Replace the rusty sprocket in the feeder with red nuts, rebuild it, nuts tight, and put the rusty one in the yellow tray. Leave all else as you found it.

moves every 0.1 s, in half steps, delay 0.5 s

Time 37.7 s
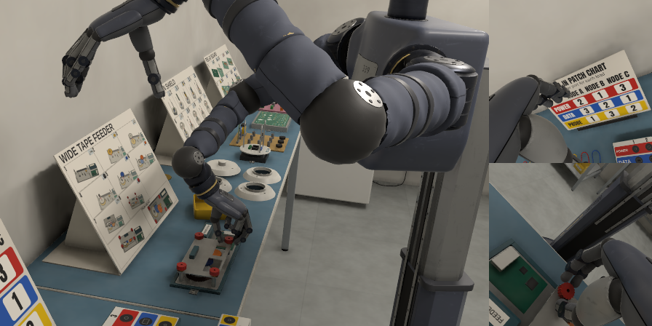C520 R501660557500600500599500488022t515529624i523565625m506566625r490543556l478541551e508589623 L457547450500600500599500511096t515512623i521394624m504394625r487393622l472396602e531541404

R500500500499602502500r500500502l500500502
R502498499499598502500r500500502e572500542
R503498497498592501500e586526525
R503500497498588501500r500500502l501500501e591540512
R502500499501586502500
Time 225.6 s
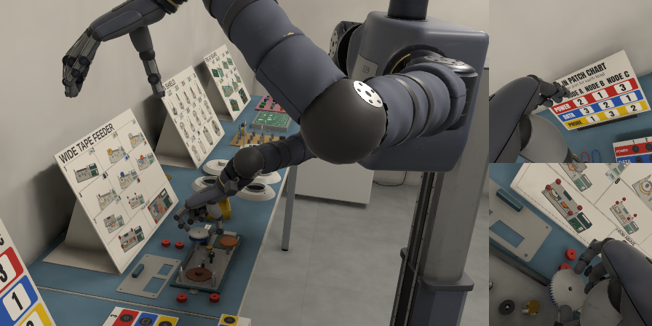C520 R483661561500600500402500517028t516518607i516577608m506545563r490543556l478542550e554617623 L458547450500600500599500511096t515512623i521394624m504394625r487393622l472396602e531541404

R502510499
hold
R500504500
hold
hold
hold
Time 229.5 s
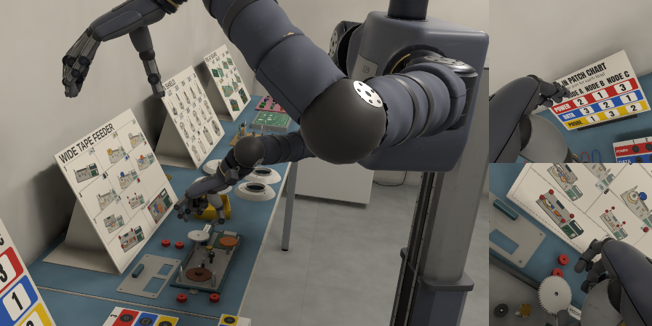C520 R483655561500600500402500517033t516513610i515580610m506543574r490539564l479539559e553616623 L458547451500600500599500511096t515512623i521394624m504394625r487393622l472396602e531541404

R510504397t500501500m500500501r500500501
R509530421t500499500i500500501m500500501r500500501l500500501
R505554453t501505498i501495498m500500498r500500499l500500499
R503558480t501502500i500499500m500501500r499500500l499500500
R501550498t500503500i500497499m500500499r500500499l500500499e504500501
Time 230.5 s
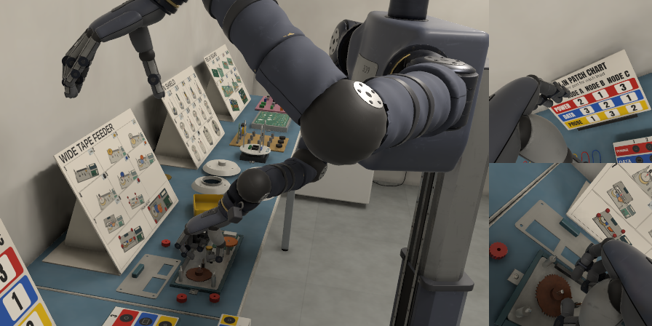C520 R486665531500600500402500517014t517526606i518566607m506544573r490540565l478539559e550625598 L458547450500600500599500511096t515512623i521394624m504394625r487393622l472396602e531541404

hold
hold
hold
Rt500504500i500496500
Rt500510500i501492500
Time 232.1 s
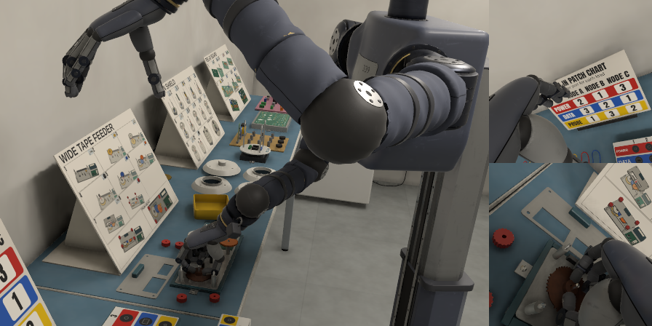C520 R486671531500600500402500517005t518533606i518561607m506543570r490540562l479539556e550625598 L458547450500600500599500511096t515512623i521394624m504394625r487393622l472396602e531541404

R497460505t500505498i500495498m500501498r500501498
R494450516t500506497i501494497l500501499e485496513
R488464551t500507497i501493497r500501499l500501499e489490543
R478486585t501508496m500501499r499501499e499482571
R473498603e507474583
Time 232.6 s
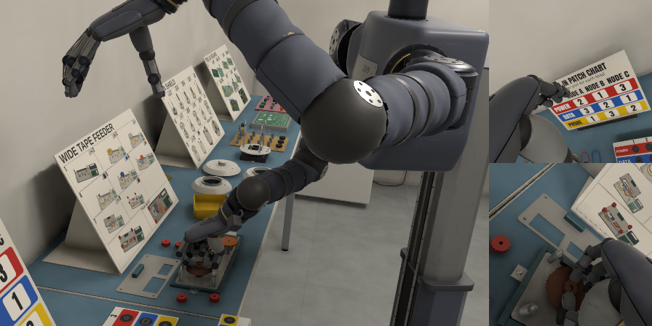C520 R486666531500600500402500517005t518533606i518561607m506543565r490541558l479540553e550625598 L458547450500600500599500511096t515512623i521394624m504394625r487393622l472396602e531541404

R472500608t501509496i502491496r499501499e509468585
R474500605t501507497i502492497e509464583
R473500603t500504499i501495498e510458580
R471498604i500496498r500501500
R472498606
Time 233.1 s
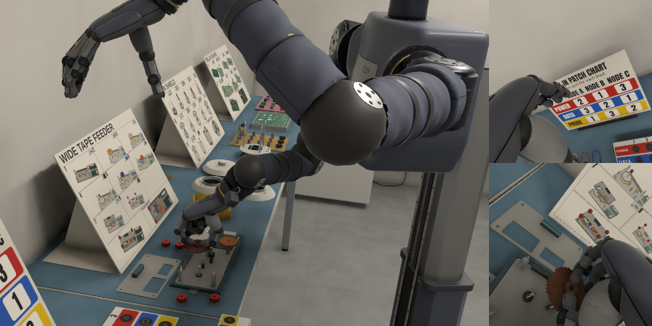C520 R482658544500600500402500517005t517533605i518561607m506545563r490542556l478541551e549621612 L458547450500600500599500511096t515512623i521394624m504394625r487393622l472396602e531541404

R472502608
R474508599m500500501
R484536567
R492562531t501505498i501495498
R498562507t501506497i501494497e502512487
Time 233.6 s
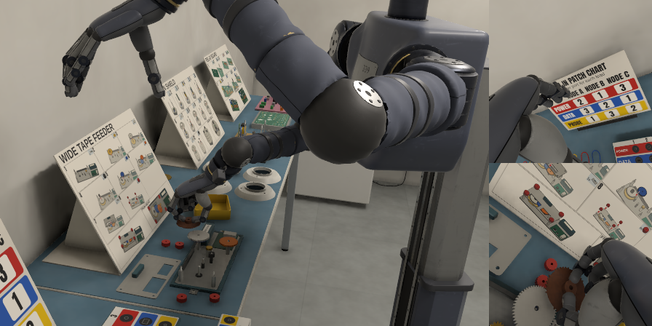C520 R474658573500600500401500517006t517533606i518561607m506545563r490543556l478542551e552609634 L458547450500600500599500511096t515512623i521394624m504394625r487393622l472396602e531541404

R499546498t501507497i501493497m500500499
R500532500t501508496
R502522499t501505498i501495498
Rt501504499i501496498
R502502499
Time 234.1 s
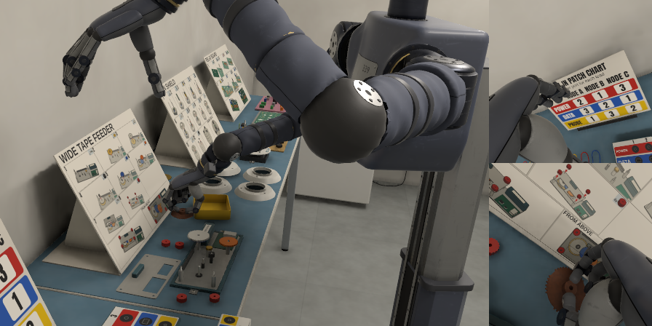C520 R469667592500600499402500517006t517533606i518561607m506545564r490543556l478542551e554604640 L458547451500600500599500511096t515512623i521394624m504394625r487393622l472396602e531541404

Rt500504499m500500501
R500500500
Rt500503499i500497499
Rt500501500i500499500m500500499
R500498500t500499500i500501500m500500499
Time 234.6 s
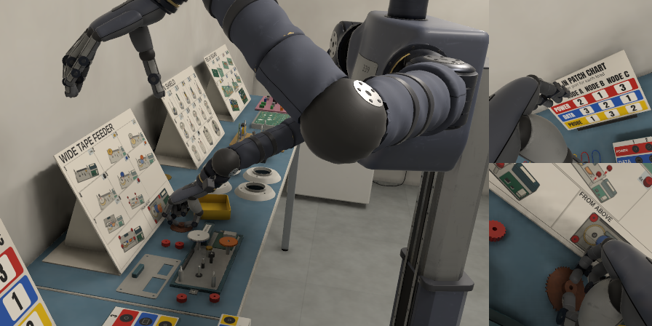C520 R469673592500600500402500517006t518533606i518561608m506545563r490543556l478542551e555606638 L458547451500600500599500511096t515512623i521394624m504394625r487393622l472396602e531541404

Rt500498500i500502500
R500496500t500496500i500503500
R500488500500502500500t500495501i499504499
R500478500t500495500i500505500m500499505r500498503l500499501
R500462500500504500500i500504500m500498507r500497504l501498505
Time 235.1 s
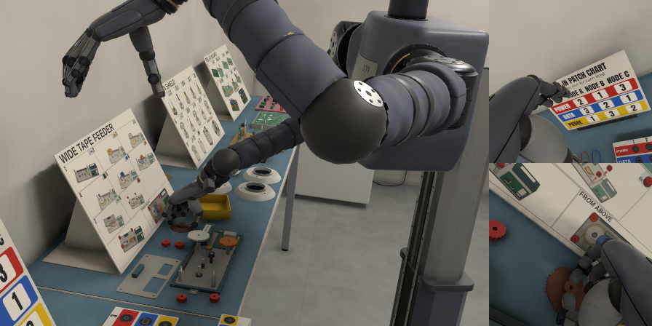C520 R469673592500600500402500517006t518532607i518561608m506545563r490543556l478542551e555606638 L458547451500600500599500511096t515512623i521394624m504394625r487393622l472396602e531541404

R499446504500506500500i500502500m500499508r500498506l500499504
R501442527500508500500m500500506r500499503l500499503
R501448554499508498500m500500505r500500502l500500502
R503470584499508498500r500500502
R502490610500508500500l501500502e518432557
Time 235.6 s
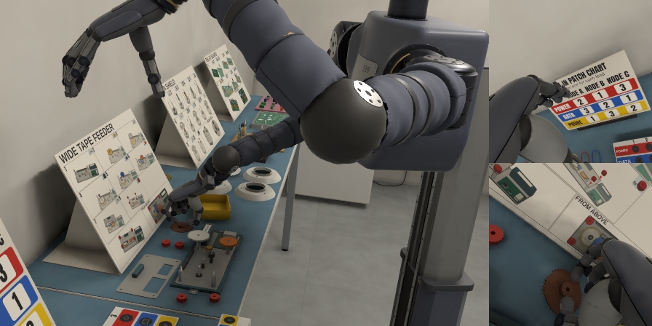C520 R469670592500600500402500519015t518526607i518567607m506544565r490542557l478541552e555605639 L458547450500600500599500511096t515512623i521394624m504394625r487393622l472396602e531541404

R502500618500510500500r500500502e518426555
R500500618500510500500r500500502l501500502
R494500618500510500500r500500502
R487498616500510500500r500500502
R478498614502510499500l500499501
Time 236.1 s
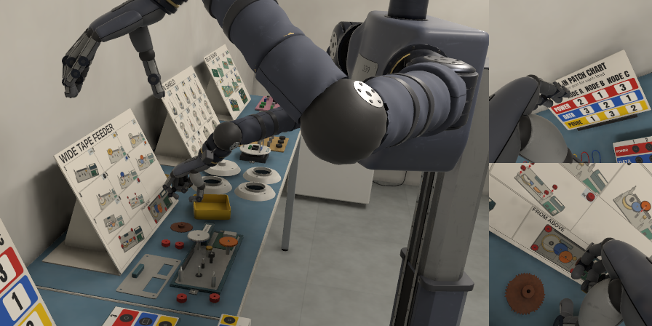C520 R470658609500600500404500527016t518525607i517568607m506543574r490540563l478540557e557592650 L458547450500600500599500511096t515512623i521394624m504394625r487393622l472396602e531541404

R470500613502510499500
R454500609500510500500
R442500602500508500500
R431500594501508502500
R427502587502510501500
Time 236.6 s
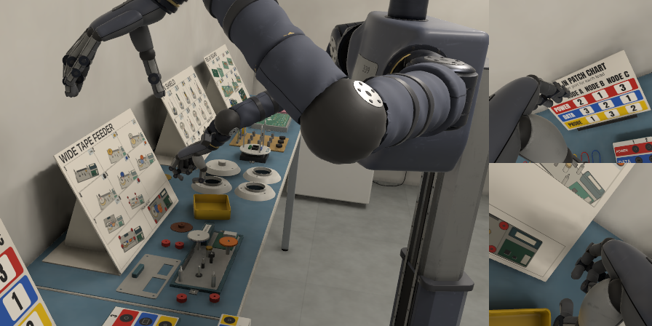C520 R468658639500600499406501535016t518525607i517568607m506543574r490540566l479540559e559576659 L458547450500600500599500511096t515512623i521394624m504394625r487393622l472396602e531541404

R437518570502508499500
R452534551502508499500
R474546526502506499500
R491548507502506499500
R500532500
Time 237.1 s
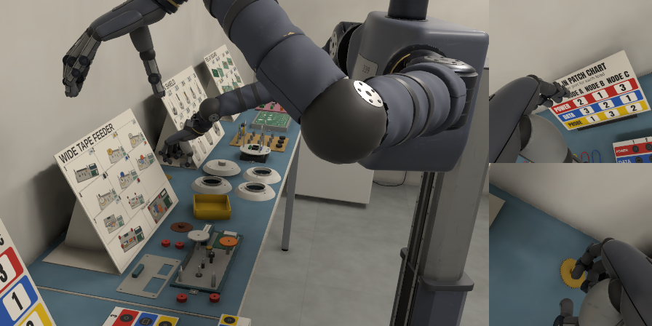C520 R452658667500600499410500543016t518525607i517568607m506543574r490540566l478539560e548581655 L458547451500600500599500511096t515512623i521394624m504394625r487393622l472396602e531541404

hold
hold
hold
R503502497
R507506494
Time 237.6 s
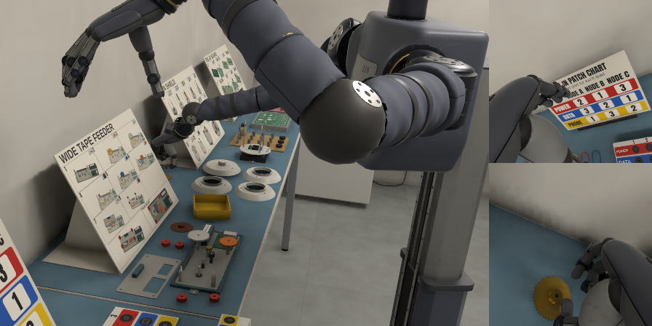C520 R444668677501600500413501549016t518525607i517568607m506543574r490540566l478539560e537589647 L457547451500600500599500511096t515512623i521394624m504394625r487393622l472396602e531541404

R505514496
R501520498
R499524498
R499522498
R500514500
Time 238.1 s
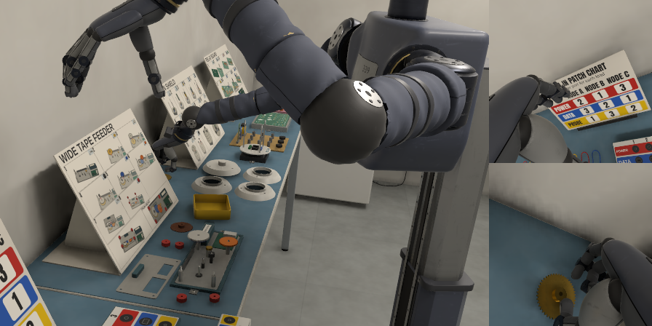C520 R444669676501600500413501549016t518525607i517568607m506543574r490540566l478539560e538590647 L457547451500600500599500511096t515512623i521394624m504394625r487393622l472396602e531541404

R502504499501500502500
R502502499
Rt499500500i499500501
hold
Re500508494
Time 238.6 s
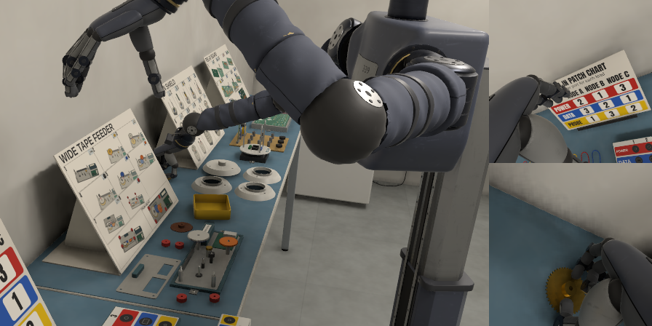C520 R444674676501600500413500549015t518525607i518568607m506543574r490540566l478539560e536592644 L457547451500600500599500511096t515512623i521394624m504394625r487393622l472396602e531541404

Re504520484
Ri499501501e505528480
Re502528477
Ri499502501e501528475
Re499528473
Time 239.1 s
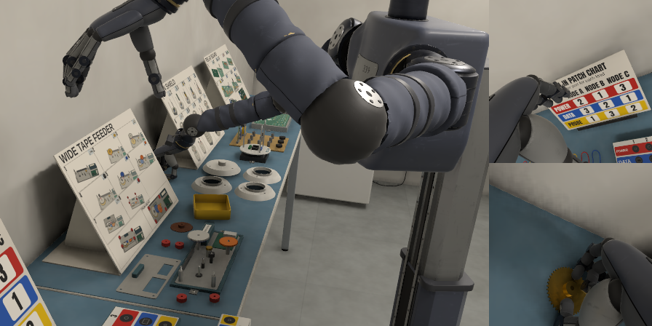C520 R444674676500600500413500549015t517526606i517567607m506543574r490540566l478539560e536593644 L458547450500600500599500511096t515512623i521394624m504394625r487393622l472396602e531541404

Re496528472
Re494526471
Re491524469
Re489522468
Re486518466
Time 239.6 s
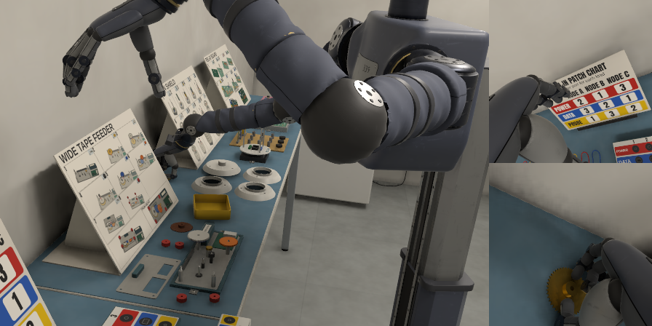C520 R444674676500600500413500549015t517526606i517568607m506543574r490540566l478539560e537600638 L458547450500600500599500511096t515512623i521394624m504394625r487393622l472396602e531541404

hold
hold
hold
hold
Rt501507500i501493501
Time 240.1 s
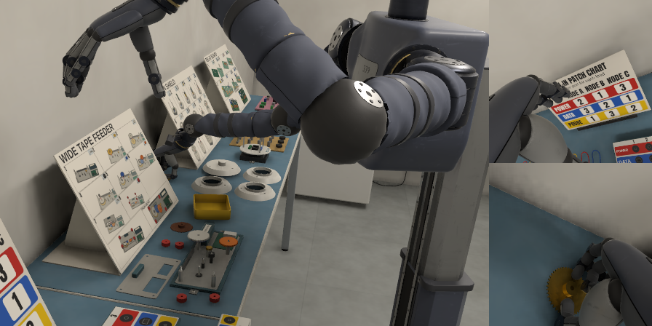C520 R445674676500600500413500549015t517526606i517568607m506543574r490540566l478539560e535606629 L458547450500600500599500511096t515512623i521394624m504394625r487393622l472396602e531541404

Rt501505500i500499500
R502502501t501504499i501496499m500500499r500500499l501501499
Rt501506497i501494497m500500497r500500497l501500497
Rt500507497i501492497
Rm500500497r500500497l501500497
R500496500t500506498i501493498m500500497r500500497l501500497
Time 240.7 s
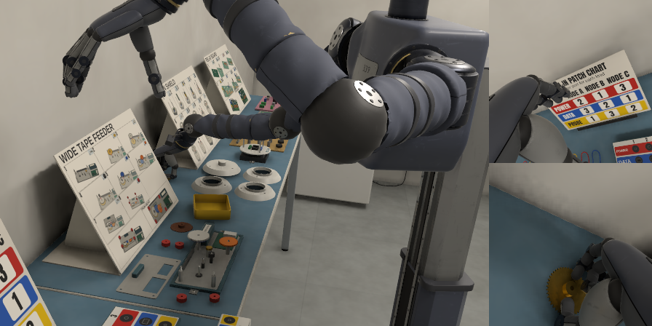C520 R444674676500600500413500549009t518530606i518565607m506543574r490540566l478539560e535606629 L458547450500600500599500511096t515512623i521394624m504394625r487393622l472396602e531541404

R500488500t501507498m500500497
R498478501t501507497i501492497m500500497r500500497l500500498
R500466500498498501500t501508497i502491497m500500497r500501497l500500498
R503450497498496501500i502491496m500500497
R506432492500494500500m500500497r500501498l500501498e524504510
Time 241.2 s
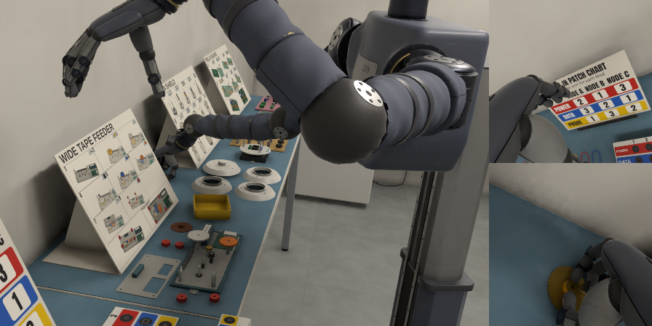C520 R445674676500600500413500549005t518533605i518562606m506543570r490540562l479539556e535607629 L458547450500600500599500511096t515512623i521394624m504394625r487393622l472396602e531541404

R522436475
R549464447500496500500m500501498r500501498
R567492423499494498500
R571500413499494498500l500501499
R566500411498494501500
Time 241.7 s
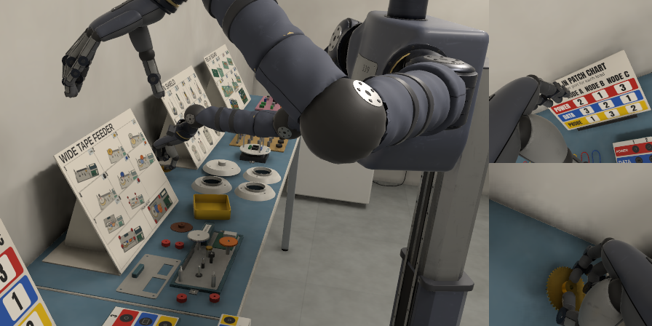C520 R445662675500600500411500546004t518533606i519561608m506543565r490541558l479539553e539607631 L457547451500600500599500511096t515512623i521394624m504394625r487393622l472396602e531541404

R558502405498494501500m500501499r499501499
R549502401499494498500
R541504395499494498500
R532502393498492501500
R526500393498492501500
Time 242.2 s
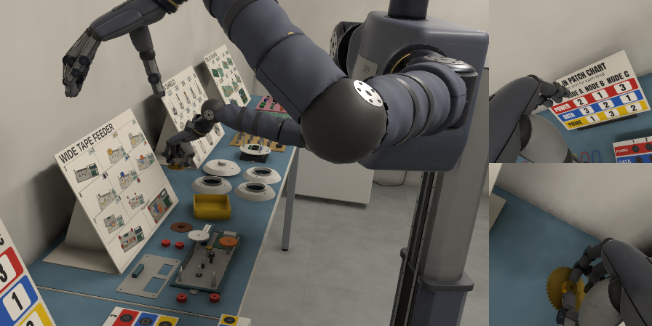C520 R462657656500600500409500542005t518533606i519561608m506544563r490542556l478541551e561616626 L458547451500600500599500511096t515512623i521394624m504394625r487393622l472396602e531541404

R521500392499494498500
R519502391499494498500
R514502390500494500500
R513500390500492500500e511508472
R515498392498492499500e506504484
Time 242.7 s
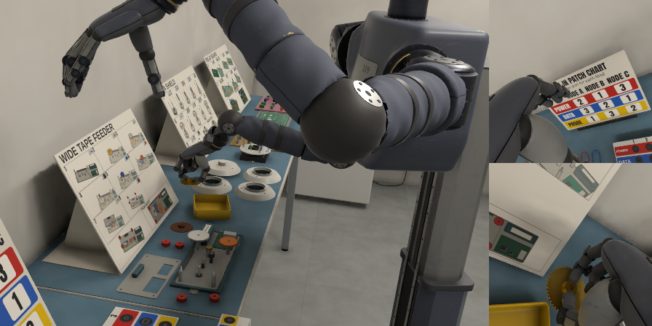C520 R472657627499600500407499536005t518533606i519561608m506545562r490542556l478541551e575621614 L458547451500600500599500511096t515512623i521394624m504394625r487393622l472396602e531541404

R516500394498494499500e501502489
R515502392500494500500e494502493
R513500392500492500500e486504496
R513500390498494501500e477504494
R514498390498494501500e470506490
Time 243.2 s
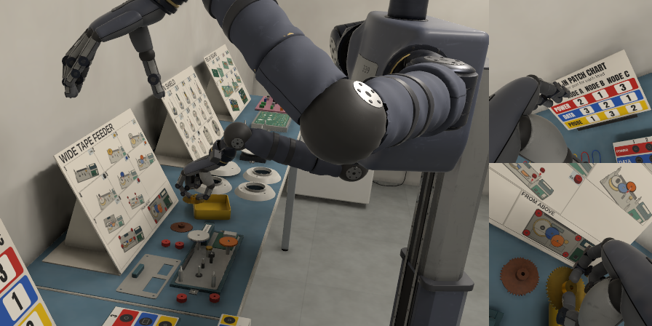C520 R477657597500600500405500530005t518533606i519561608m506545562r490542556l478541551e578624603 L458547450500600500599500511096t515512623i521394624m504394625r487393622l472396602e531541404

R515500392499494498500e459506493
R515500392499494498500e452506486
R515500392500494500500e448504479
R515500392498494501500e440502478
R512506403498494499500e437500483
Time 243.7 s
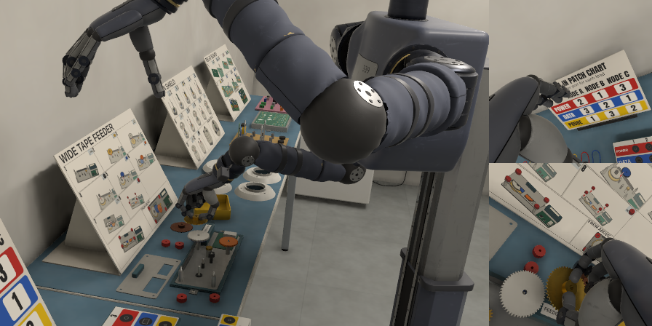C520 R481658567500600500403500525005t518533606i519561608m506545562r490542556l478541551e574626600 L458547450500600500599500511096t515512623i521394624m504394625r487393622l472396602e531541404

R510518424499496498500e456500477
R507526450500496500500e483500478
R504528478e500500492
R503524497
R502512501
